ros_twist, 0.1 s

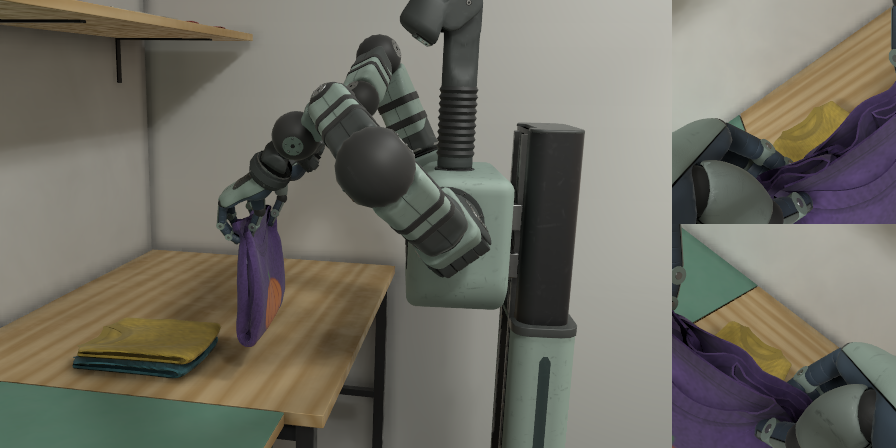R 371 44 247, 3 30 -95, 100 -9 0, 4, tips 12 33 104, 16 48 106, 3 49 105, -11 48 101. L 383 160 249, -3 -32 -95, -100 9 0, 3, tips 13 -34 103, 18 -49 105, 3 -49 105, -10 -48 101. Base. Camera 146 1276 497, 8 -98 -20, -100 -9 2

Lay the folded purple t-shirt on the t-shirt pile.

right_twist: {linear: {x: 0.026, y: -0.003, z: -0.010}, angular: {x: 0.01, y: 0.03, z: 0.00}}
right_gripper: {position: 0.000}
right_thumb: {thumb_x: 0.000, thumb_y: 0.000, thumb_z: 0.000}
right_index: {index_x: 0.000, index_y: 0.000, index_z: 0.000}
right_middle: {middle_x: 0.000, middle_y: 0.000, middle_z: 0.000}
right_ring: {ring_x: 0.000, ring_y: 0.000, ring_z: 0.000}
left_twist: {linear: {x: 0.026, y: -0.003, z: -0.009}, angular: {x: 0.00, y: 0.03, z: 0.00}}
left_gripper: {position: 0.000}
left_thumb: {thumb_x: 0.000, thumb_y: 0.000, thumb_z: 0.000}
left_index: {index_x: 0.000, index_y: 0.000, index_z: 0.000}
left_middle: {middle_x: 0.000, middle_y: 0.000, middle_z: 0.000}
left_ring: {ring_x: 0.000, ring_y: 0.000, ring_z: 0.000}
cmd_vel: {linear: {x: 0.188, y: -0.008}, angular: {z: -0.01}}
